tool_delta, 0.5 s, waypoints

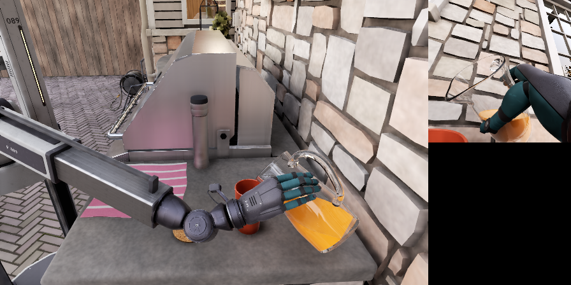R 184 378 490, 90 24 37, 36 -88 -31, 93, tips 16 -16 121, 20 100 120, 3 99 123, -12 99 121, -28 94 102. Camera 564, 0 46 89, 100 1 0

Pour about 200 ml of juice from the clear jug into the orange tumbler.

R502502499499500498492t492540500i501478503m503480500r501495501l500500500
